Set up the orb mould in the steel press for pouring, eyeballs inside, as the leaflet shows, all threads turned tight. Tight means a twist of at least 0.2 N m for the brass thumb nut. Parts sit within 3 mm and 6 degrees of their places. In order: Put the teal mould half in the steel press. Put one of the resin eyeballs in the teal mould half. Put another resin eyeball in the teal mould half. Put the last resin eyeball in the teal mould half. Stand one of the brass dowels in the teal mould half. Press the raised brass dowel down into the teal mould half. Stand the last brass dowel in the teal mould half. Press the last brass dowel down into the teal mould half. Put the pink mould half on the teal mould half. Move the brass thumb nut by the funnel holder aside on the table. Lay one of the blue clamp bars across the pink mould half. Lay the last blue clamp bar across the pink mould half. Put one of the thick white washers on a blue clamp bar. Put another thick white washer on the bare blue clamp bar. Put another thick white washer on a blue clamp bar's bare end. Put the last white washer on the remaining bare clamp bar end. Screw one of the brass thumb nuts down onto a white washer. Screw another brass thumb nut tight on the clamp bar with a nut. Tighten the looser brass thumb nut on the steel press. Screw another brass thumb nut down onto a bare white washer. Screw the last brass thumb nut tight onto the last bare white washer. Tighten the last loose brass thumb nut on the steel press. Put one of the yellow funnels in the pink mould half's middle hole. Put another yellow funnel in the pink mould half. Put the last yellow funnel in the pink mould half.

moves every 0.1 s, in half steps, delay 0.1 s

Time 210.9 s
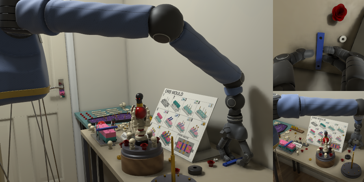C509 R597626539500600500450500586024t500476658i515522660m485522660e520484485

Rt500505500i500495500
Rt500503500i500496500m500496500
Rt500498500i500501500m500500501
Rt500506496i500495497m500494497
Rt500514492i500489494m500488494
R498498500t500520488i500484491m500484491
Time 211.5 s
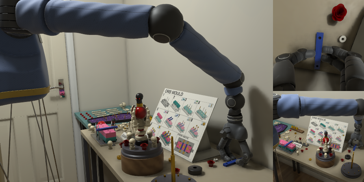C509 R597626539500600500450500586016t500480658i515519660m485518660e520484485

Rt500518489i500485492
Rt500519489i500484492m500484492
Rm500483492
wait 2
R498492502
R498486502
